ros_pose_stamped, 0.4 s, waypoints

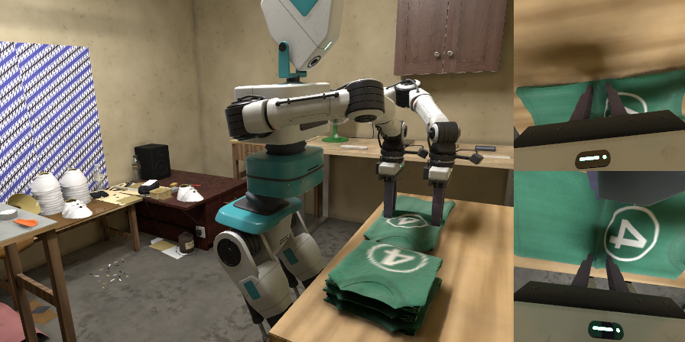R 356 97 796, 0 0 -100, 1 -100 0, 32. L 492 97 796, 0 0 -100, 1 -100 0, 32. Base. Camera 607 -1006 1212, -55 80 -24, 83 56 -4
right_pose: {position: {x: 0.3562, y: 0.0972, z: 0.7962}, orientation: {x: -1.000, y: -0.005, z: -0.001, w: 0.002}}
right_gripper: {position: 0.0324}
left_pose: {position: {x: 0.4915, y: 0.0967, z: 0.7962}, orientation: {x: -1.000, y: -0.003, z: 0.000, w: 0.001}}
left_gripper: {position: 0.0317}
base: {forward: 0.0000, left: 0.0000, turn_left: 0.000}

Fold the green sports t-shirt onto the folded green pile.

right_pose: {position: {x: 0.3562, y: 0.0962, z: 0.7922}, orientation: {x: -1.000, y: -0.005, z: 0.003, w: 0.001}}
right_gripper: {position: 0.0268}
left_pose: {position: {x: 0.4912, y: 0.0978, z: 0.7923}, orientation: {x: -1.000, y: -0.003, z: 0.000, w: 0.000}}
left_gripper: {position: 0.0274}
base: {forward: 0.0002, left: 0.0000, turn_left: 0.000}
